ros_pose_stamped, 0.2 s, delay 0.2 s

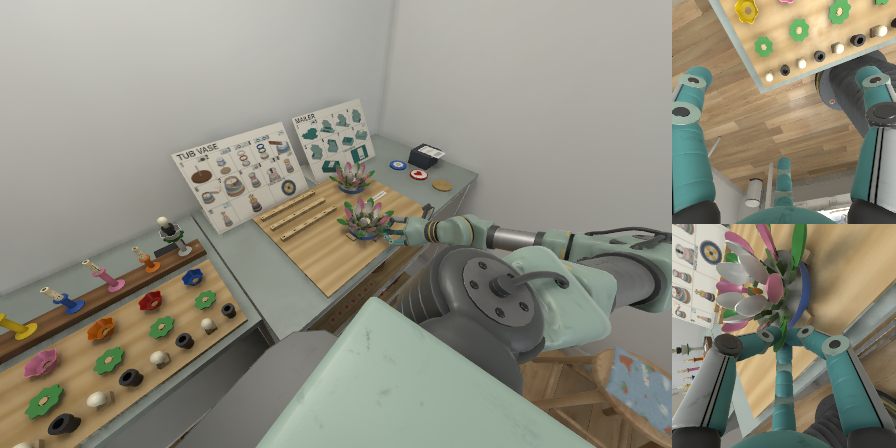R 266 -571 71, 82 -4 -58, -57 13 -81, 3, tips 0 -11 147, 7 4 145, -8 5 145. L 554 333 340, 0 0 -100, 0 -100 0, 142, tips 0 82 147, 71 -41 147, -71 -41 147. Base. Head -51 45. Camera 75 -64 614, 45 -55 -70, -77 -63 0
right_pose: {position: {x: 0.2655, y: -0.5710, z: 0.0715}, orientation: {x: -0.579, y: 0.673, z: -0.315, w: 0.336}}
right_gripper: {position: 0.0031}
right_thumb: {thumb_x: 0.0000, thumb_y: -0.0112, thumb_z: 0.1466}
right_index: {index_x: 0.0071, index_y: 0.0044, index_z: 0.1449}
right_middle: {middle_x: -0.0077, middle_y: 0.0047, middle_z: 0.1453}
left_pose: {position: {x: 0.5535, y: 0.3328, z: 0.3402}, orientation: {x: 1.000, y: 0.000, z: -0.001, w: 0.000}}
left_gripper: {position: 0.1421}
left_thumb: {thumb_x: 0.0000, thumb_y: 0.0820, thumb_z: 0.1466}
left_index: {index_x: 0.0711, index_y: -0.0410, index_z: 0.1465}
left_middle: {middle_x: -0.0711, middle_y: -0.0410, middle_z: 0.1465}
base: {forward: 0.0000, left: 0.0000, turn_left: 0.000}
head: {pan: -0.887, tilt: 0.777}

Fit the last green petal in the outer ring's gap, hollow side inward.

right_pose: {position: {x: 0.2698, y: -0.5717, z: 0.0674}, orientation: {x: -0.579, y: 0.673, z: -0.315, w: 0.335}}
right_gripper: {position: 0.0000}
right_thumb: {thumb_x: 0.0000, thumb_y: 0.0048, thumb_z: 0.1376}
right_index: {index_x: 0.0031, index_y: -0.0066, index_z: 0.1400}
right_middle: {middle_x: -0.0007, middle_y: -0.0072, middle_z: 0.1383}
left_pose: {position: {x: 0.5536, y: 0.3329, z: 0.3401}, orientation: {x: 1.000, y: 0.001, z: -0.001, w: 0.001}}
base: {forward: 0.0001, left: 0.0000, turn_left: 0.000}
